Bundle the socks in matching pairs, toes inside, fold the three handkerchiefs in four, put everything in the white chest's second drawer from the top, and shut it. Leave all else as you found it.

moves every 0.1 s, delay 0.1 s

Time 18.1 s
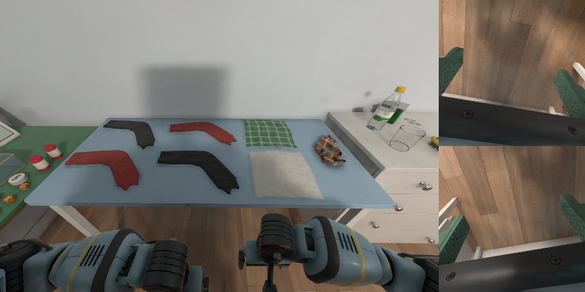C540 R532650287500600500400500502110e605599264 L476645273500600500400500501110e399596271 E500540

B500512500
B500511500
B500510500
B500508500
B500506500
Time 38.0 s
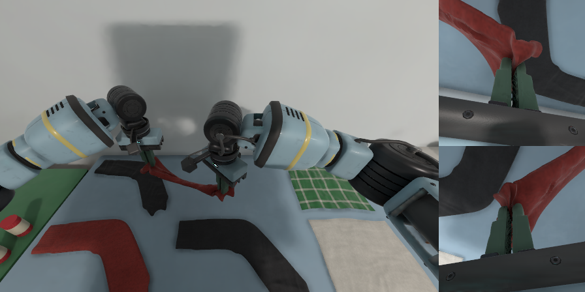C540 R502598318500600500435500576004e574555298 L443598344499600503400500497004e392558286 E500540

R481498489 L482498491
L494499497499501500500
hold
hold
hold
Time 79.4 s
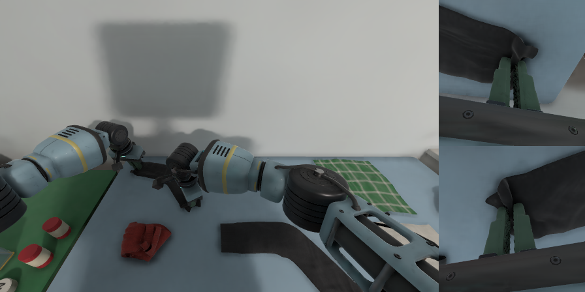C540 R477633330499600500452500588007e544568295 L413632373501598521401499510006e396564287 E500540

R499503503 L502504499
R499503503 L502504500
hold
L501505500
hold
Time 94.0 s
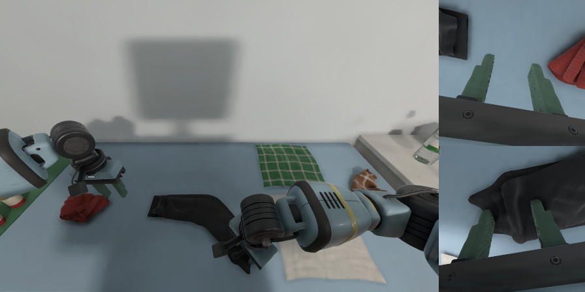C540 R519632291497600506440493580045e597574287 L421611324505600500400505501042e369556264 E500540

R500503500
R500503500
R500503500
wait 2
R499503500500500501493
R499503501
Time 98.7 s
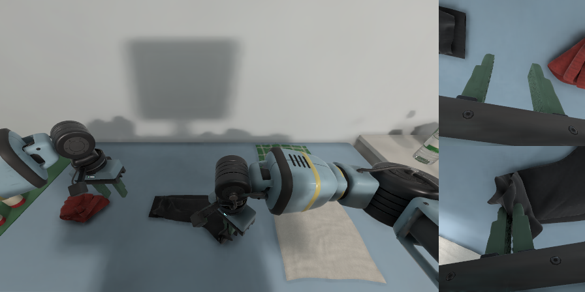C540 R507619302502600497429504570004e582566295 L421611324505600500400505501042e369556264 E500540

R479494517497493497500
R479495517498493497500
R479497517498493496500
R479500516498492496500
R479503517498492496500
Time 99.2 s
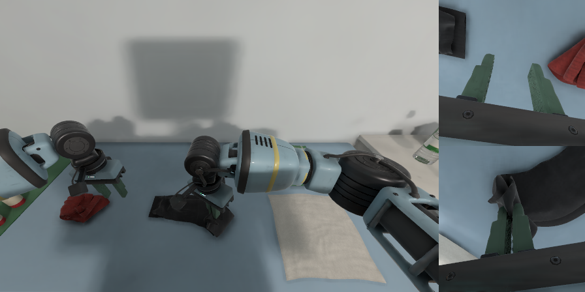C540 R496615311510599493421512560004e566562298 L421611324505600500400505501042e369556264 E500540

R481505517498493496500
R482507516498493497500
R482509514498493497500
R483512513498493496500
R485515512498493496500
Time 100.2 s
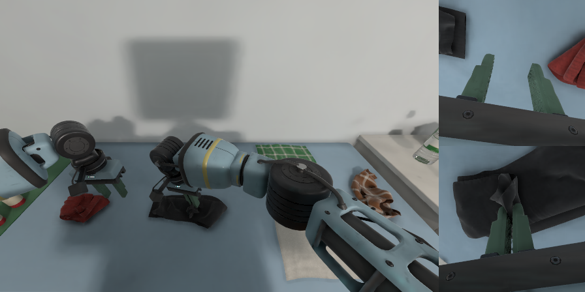C540 R481627324525596489412527538004e533562292 L421611324505600500400505501042e369556264 E500540

R500502501
hold
hold
R500500500500500501510
R500500500500500502506
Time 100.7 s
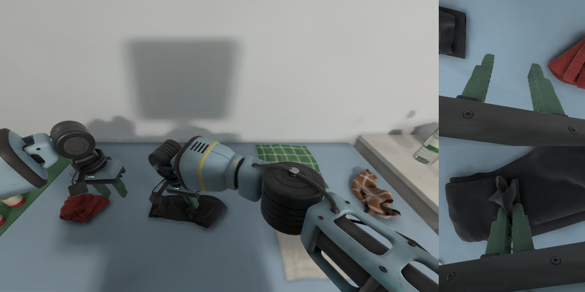C540 R481629325526596490411528537004e531563291 L421611324505600500400505501042e369556264 E500540

R500500500501500503500
R500499500501500503505
R500499500501500503500
R500499500501500503509
R500500500501500503500
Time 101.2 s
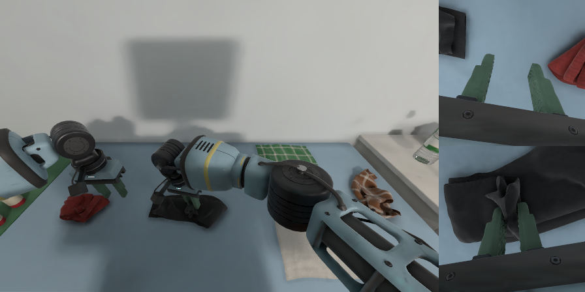C540 R481628325521597491410523537015e535563293 L421611324505600500400505501042e369556264 E500540

R500500500501500503505
R500500500501499503500
R499499499501499503505
R500499500501500503500
R501499500501500503500
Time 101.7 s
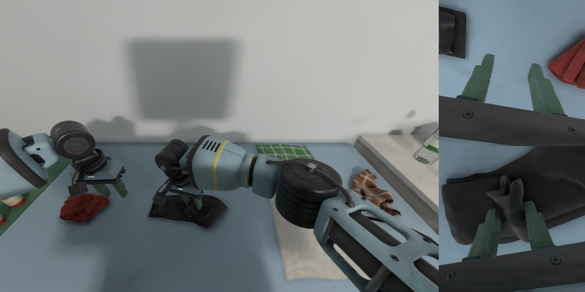C540 R480628325516599493409517537030e540563294 L421611324505600500400505501042e369556264 E500540

R500500500
R500498500500500501500
R500489500501500503500
R500478500503500507500
R500473500504500509500
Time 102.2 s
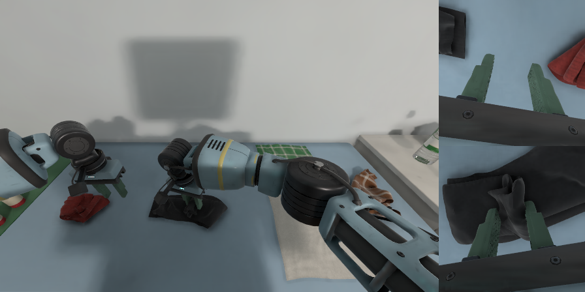C540 R481626325511599495408512537030e544563295 L421611324505600500400505501042e369556264 E500540

R504475500503500508500 L502500500
R519481498501499505500 L507503501
R537489495500497502500 L513505502
R547492495500497500500 L516506502
R547493494500497500503 L517506502500500500503
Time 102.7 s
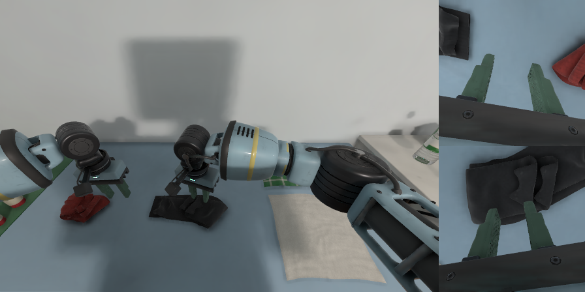C540 R489615324500600500407500536030e561559298 L424612325505600500400505501042e371557266 E500540

R546493494500496500500 L516507502
R547493494499496499500 L516507502
R547493494499497499500 L516507502
R547493494499497500500 L517507502
R546493494500496500500 L516506502
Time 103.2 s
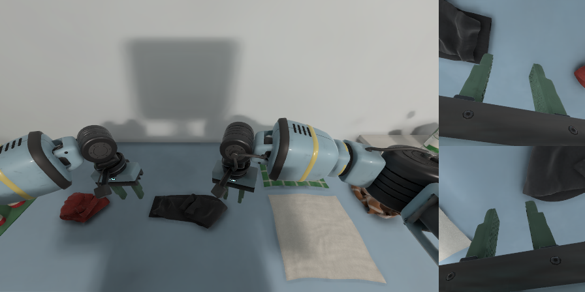C540 R514611320500600500405500530033e586557295 L433615326505600500400505501045e375560271 E500540

R546492495500496500500 L516506502
R547493494499497500500 L516507502
R547493494499497499503 L516507502500500500503
R547493494500497499500 L516506502
R546492495500496500500 L516506502e510501509
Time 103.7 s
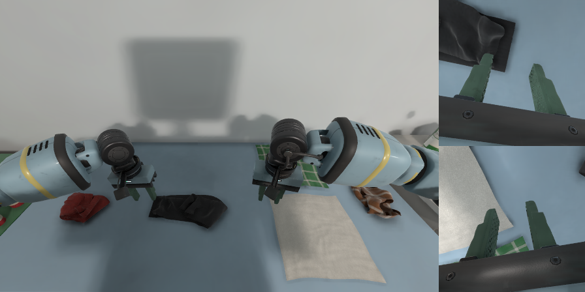C540 R539607317500600500403500523036e609555285 L441619327505600500400505501048e380562276 E500540

R547493494500496500500 L517506501
R543493494500497500500 L515506502
R527496496 L510504501
R509498499
R500500501499500499500
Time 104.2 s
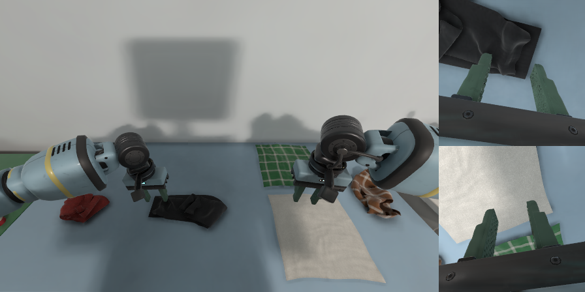C540 R561603314499600500402499518036e625552272 L449622328505600500400505500048e385564280 E500540

hold
hold
L501508500
L501516499500500499497
L501519499
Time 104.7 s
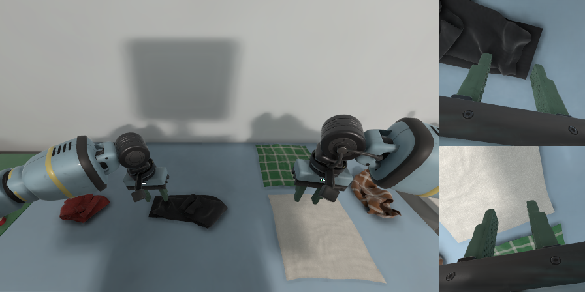C540 R561603314500600499402500518036e625552272 L449623328505600500400505500048e386564280 E500540

L500516500500500499500
L501511499
hold
hold
hold
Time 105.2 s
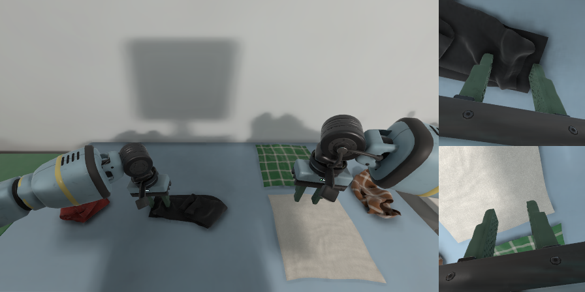C540 R561603314500600499402500518036e625552272 L450630327507600500400507500045e386568279 E500540

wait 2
L500501500
L500502500
L500503500
L500503500
L500504500
L500504500
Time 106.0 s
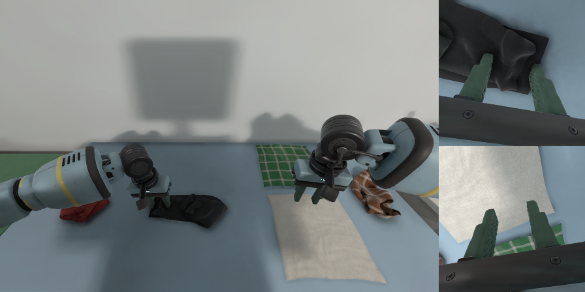C540 R561603314500600499402500518036e625552272 L450631327507600500400507501045e386568279 E500540

L500503500
L500503500
R500500500
hold
L501504500500500499493
L502503500
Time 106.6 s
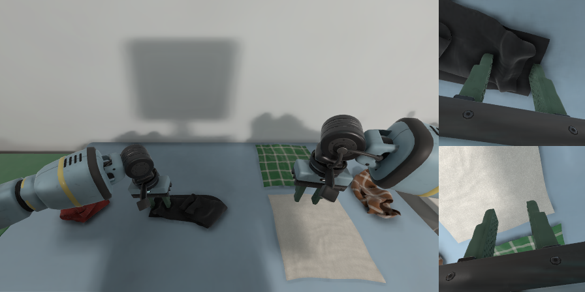C540 R561603314500600499402500518036e625552272 L450632328506600500400506500044e387569279 E500540

L503503499499500500494
L504503499
L503503500500500499493
L503503500
L503502499500500500494
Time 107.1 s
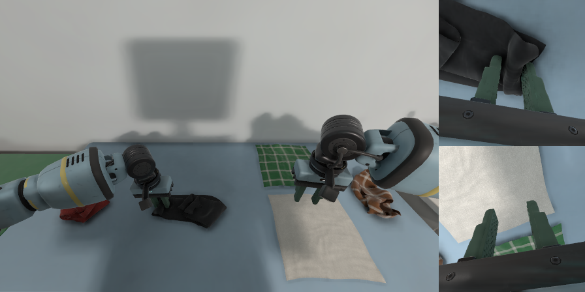C540 R561603314500600499402500518036e625552272 L451632328507600500400507500025e387569280 E500540

L504503499
L504503500500500500493
L504503500
L503503500499500500495
L503503500
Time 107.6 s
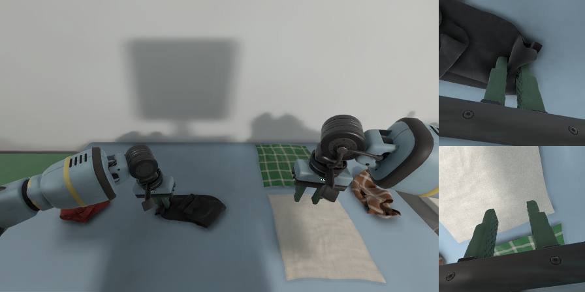C540 R561603314500600499402500518036e625552272 L453632327507600500400507501008e388569280 E500540

L503503500
L503503499
L503503499
hold
hold
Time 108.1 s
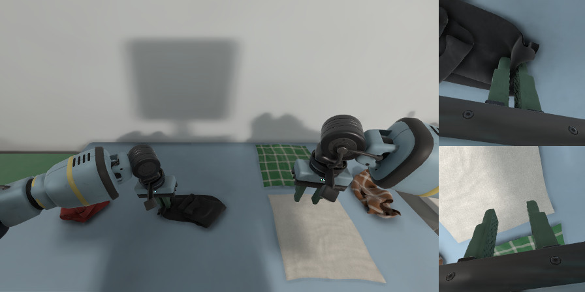C540 R561603314500600499402500518036e625552272 L455632327507600500400507501007e389569281 E500540

L500503500
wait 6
L504488500501500502500
L509477500501500505500
L513475500501500507500
L514481499500500507500
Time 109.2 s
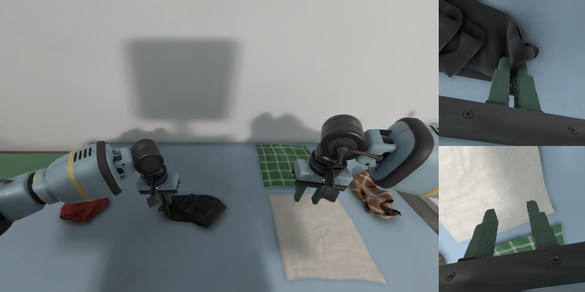C540 R561603314500600499402500518036e625552272 L457626327502600501400502501007e391568283 E500540

L515485500500500506500
L516488500500500506500
L518489499500501507500
L519490499500501507500
L520492500500500507500
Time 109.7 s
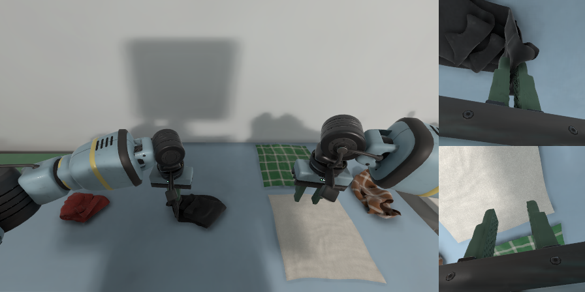C540 R561603314500600499402500518036e625552272 L466618327490599501401490501007e401564290 E500540

L520495500500500507500
L521497499500501506500e528494511
L521498499500501506500
L520500500500500506500
L519503499500500507495e529493508
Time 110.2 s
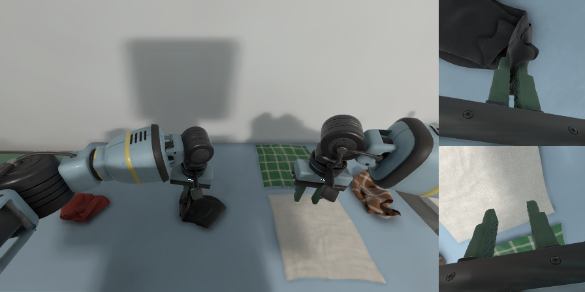C540 R561603314500600499402500518036e625552272 L477616326478598501402478502007e416561296 E500540

L518504499500501507500e527488507
L517505500500501506500e529492506
L516509500500500506500e527499503
L514512499501500506500e528498503
L512518499501501507500e527498501
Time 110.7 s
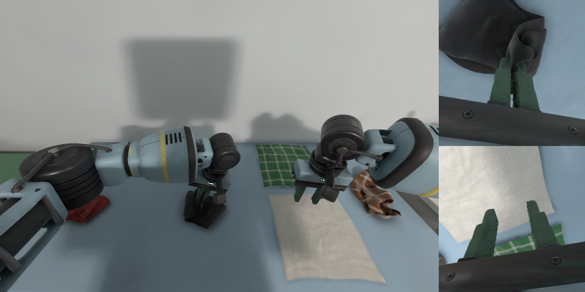C540 R561603314500600499402500518036e625552272 L486620326466594501406466502005e431558299 E500540

L510522500500501506500e525504499
L506516500500500504500
L502506500
hold
hold
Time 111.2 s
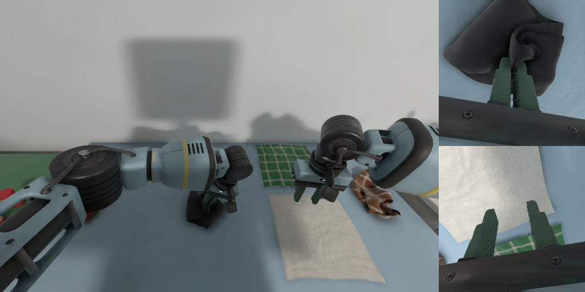C540 R561603314500600499402500518036e625552272 L489627326459591502409459503005e441559299 E500540

hold
hold
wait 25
L502501500500501495510
L505502500499501490518
L505502500499500487500
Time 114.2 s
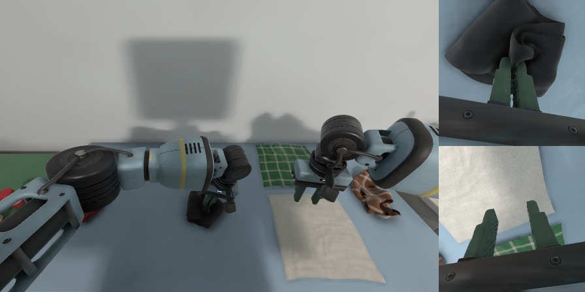C540 R561603314500600499402500518036e624552272 L490627326464593502407464504013e440560299 E500540

L506502500499500487515
L506501500499500488500
L506501500499500489500
L507502500500500492500
L509501500
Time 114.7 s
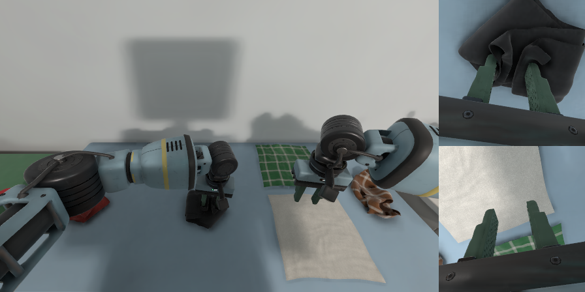C540 R561603314500600499402500518036e625552272 L493628326485599500401485504035e431562298 E500540

L510501500
L510501500
L509501500
L509501500
L509501500
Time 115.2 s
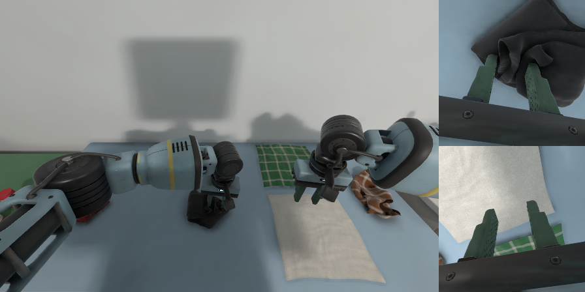C540 R561603314500600499402500518036e625552272 L498628326487599500401487504035e434563298 E500540

L509499500
L507489500
L506479500e504486503
L505473500
R500500500500501500500 L502474500500502500500
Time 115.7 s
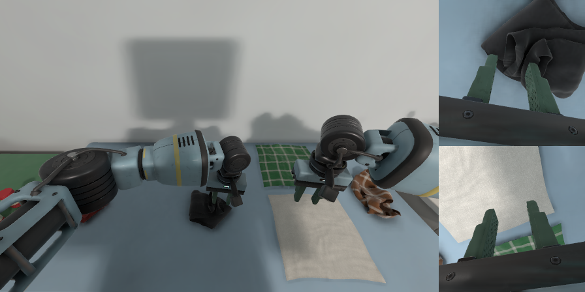C540 R561603314500600499402500518036e625552272 L502622326487599501401486504035e437561299 E500540

R501501503500506500500 L492482501499507500500
R501502506500512500500 L480492502498513499500
R501502507500515500500 L474497503498516498500
R501502507500516500500 L473497503499517498500
R502502507500516500500 L474497503499517498500
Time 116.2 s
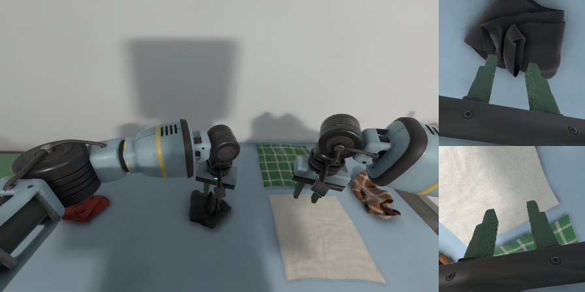C540 R562604316500600499406500535036e624553272 L494615327489599501403489524035e430556299 E500540

R502502507500515499497 L474497503498517499500
R502502507500515499500 L473497503498517499500e475494496
R502502507500516500500 L473497503498517499500e474493495
R502502507500516500500 L474497502498517498500
R501502506499515500500 L474497502498517499497
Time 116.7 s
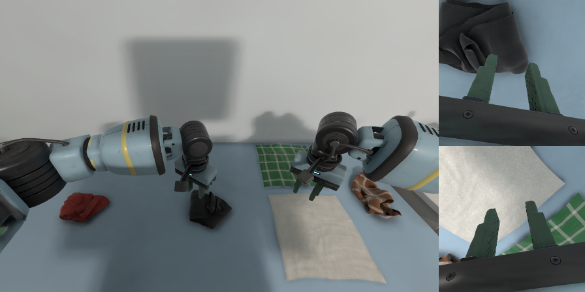C540 R563605320500600499421501561033e623553274 L480613328492600501416492553035e416554297 E500540

R501502507499515500500 L474497503499517499500
R501502507500515500500 L474497503499517498500
R502501507500515499500 L474497502498517498500
R502501507500516499500 L474497502498517499500
R502502507500516500500 L474497502498517499500
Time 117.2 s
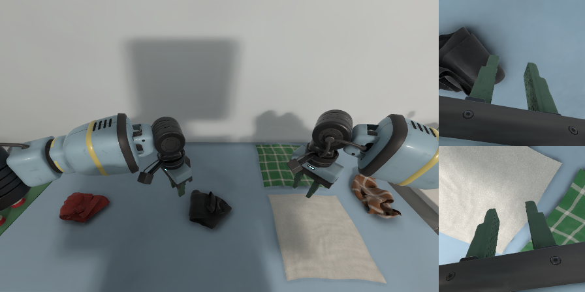C540 R563606324501600498441502581033e621554275 L466612330495600501437496577032e402553292 E500540

R502502507500515500500 L474497503498517499500
R501502507500515500500e498498502 L474497502499517499500e481494489
R501502507500515500500 L474497502499517498500
R501502507500515500500 L473497502498517498500
R502503506500515499497 L473498502498517499500
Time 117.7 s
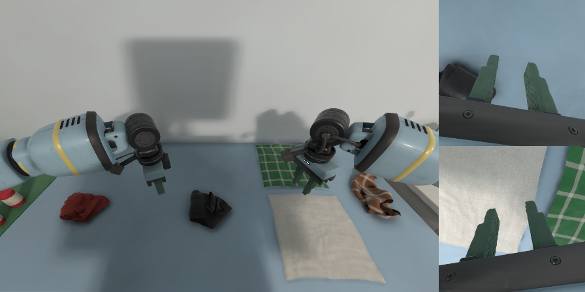C540 R564607328500600497466502594033e620554276 L452610331498600499464500593032e392551287 E500540

R502502507500516499500 L474497503498517499500
R502502507500516500500 L474497502498517498497
R501502507500515500500 L474497502499517498497
R501501506500514500500 L475497502499515499500
R501501504500509500500 L485498501499510500500
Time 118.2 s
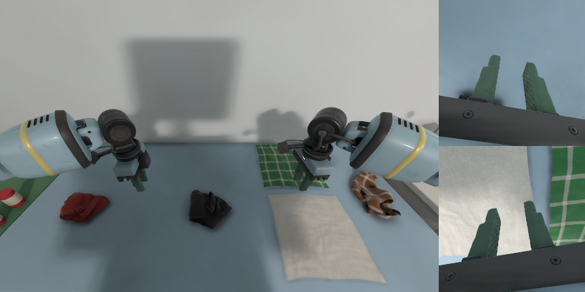C540 R565608331500600497495503600030e619555278 L438609332500600497495503600029e383551281 E500540

hold
L500500500
hold
hold
B499498500
B498494500
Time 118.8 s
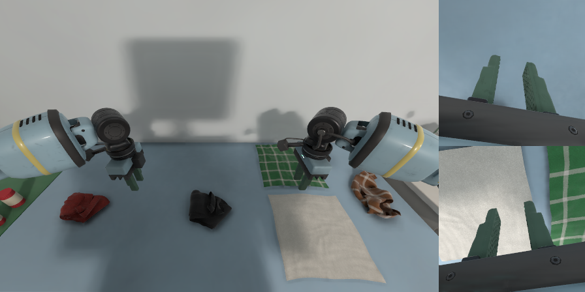C540 R565608332500600497500503600030e618556278 L435608332500600496501504600029e382550279 E500540

B497490500
B495486500
B494481500
B493478500
B492475500
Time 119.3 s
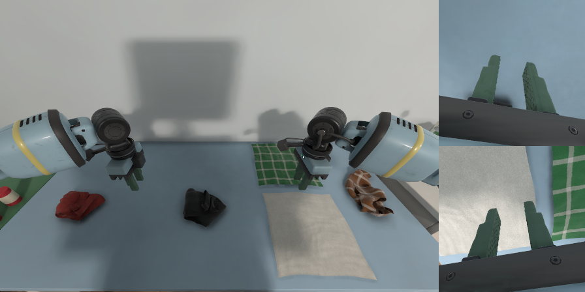C540 R566608332500600497500503600030e619556278 L435608332500600496501504600029e382550279 E500540

B490472500
B489469501
B489466501
B489464500
B488463500
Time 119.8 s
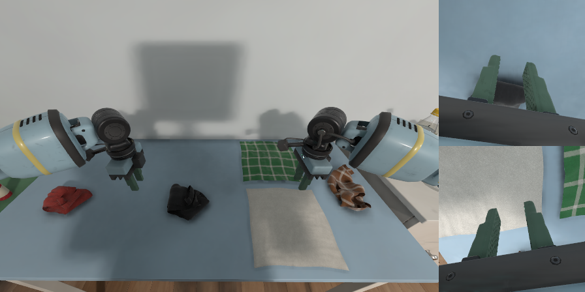C540 R565608332500600497500503600030e618556278 L435608333500600496501504600029e382550279 E500540

R500500500 B487462500
B487462500
B487461500
B487462501
B487462501
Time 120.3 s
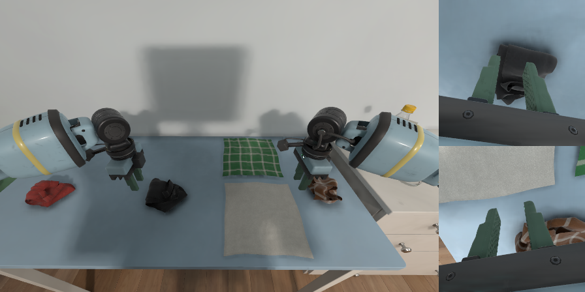C540 R565608332500600497500503600030e618556278 L435608333500600496501504600029e382550279 E500540

L500500500 B488464500
B489466500
B490468500
B490470500
B491473500
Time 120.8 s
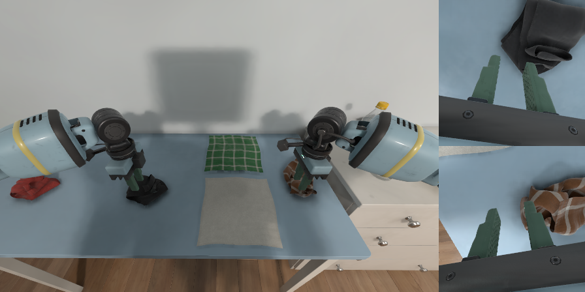C540 R565608332500600497500503600030e618556278 L435608333500600496501504600029e381550279 E500540

B492477500
B493480500
B495484500
B496488500
B498493500
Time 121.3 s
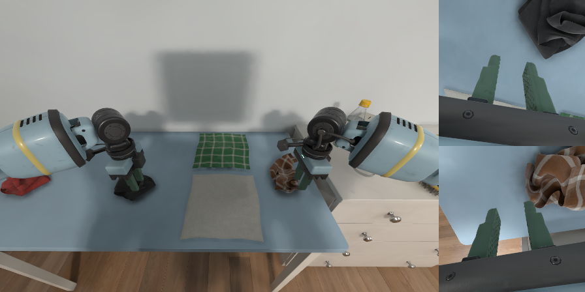C540 R565608332500600497500503600030e618556278 L435608333500600496501504600029e381550279 E500540

B499497500
hold
hold
hold
hold
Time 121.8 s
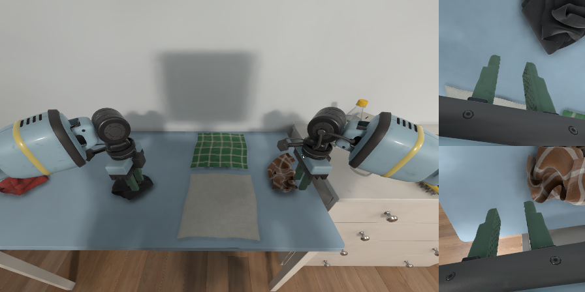C540 R565608332500600497500503600030e618556278 L435608332500600496501504600029e382550279 E500540

R485502510 L516503511
R469505519500501500500 L531507521
R462507524 L539510526500501500500
R464506524 L538509526
R463505523501501500500 L538508525
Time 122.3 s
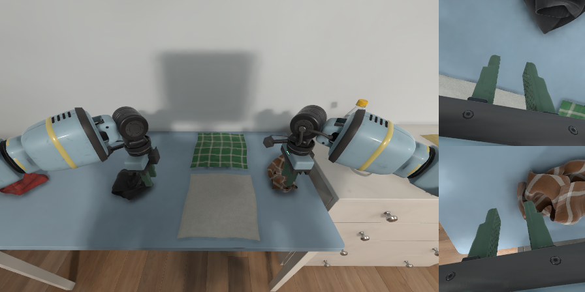C540 R555610338500600497501503600030e609557285 L446611339500600496501504600029e392552287 E500540

R463505522 L538508525502500500500
R463506523 L538509526e544501518
R465507523 L536510525501501500500
R474515518 L529514520
R483524514501501500500 L522520514
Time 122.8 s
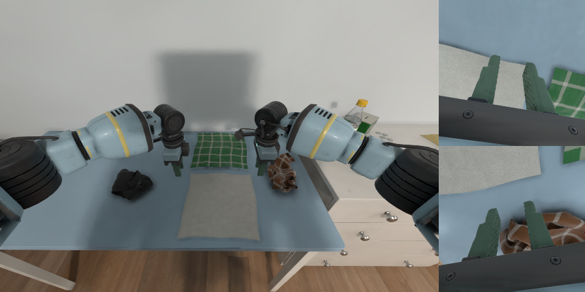C540 R536613351500600497502503600030e587558295 L466615353500600497502503600029e415554297 E500540

R488529512 L518523512
R490527511 L515521511
R494517507 L510514506
R498506502
hold
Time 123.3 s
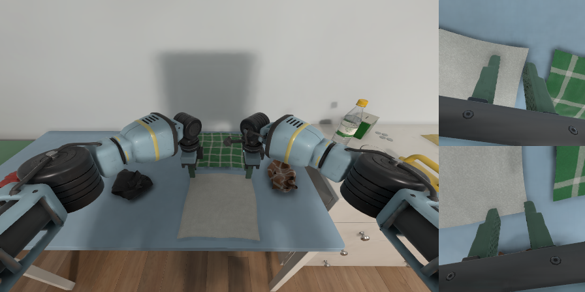C540 R529626357500600497503503600030e575563297 L475626359500600497503503600029e431560299 E500540

hold
R501504500 L499503501
R502508500 L499507501
R503510499 L499509500
R503509499 L499508499
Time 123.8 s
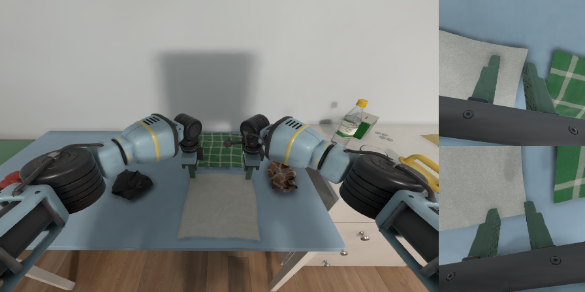C540 R529627357500600498503502600030e575564297 L475627359500600497503503600029e431561299 E500540

R502509500 L500508500
R502509500499499500500 L500507500
L500504500
R500502500500500500500
hold
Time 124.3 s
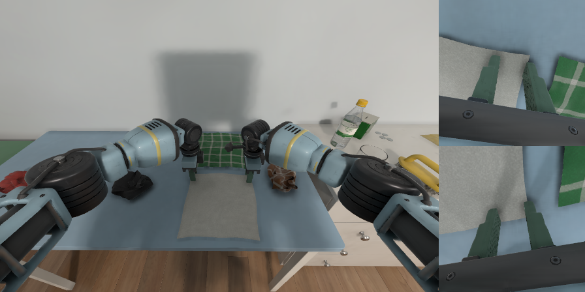C540 R531632357500600497502503600030e574566296 L475631359500600497503503600029e431563298 E500540

hold
L500501500
R501501500 L500502500
R500502500 L500503500
R500503500 L500503500
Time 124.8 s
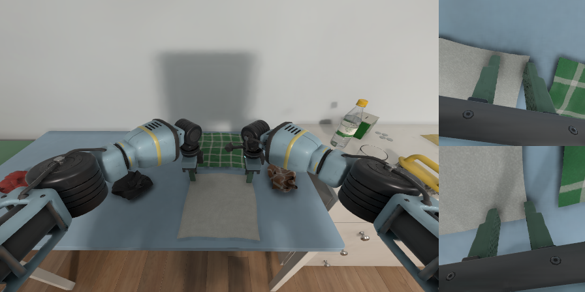C540 R531632357500600497502503600030e575566296 L475631359500600497503503600029e431563298 E500540

R500504500 L500503500
R500504500 L500503500
R500504499 L500504500
R500504499 L500504500
hold
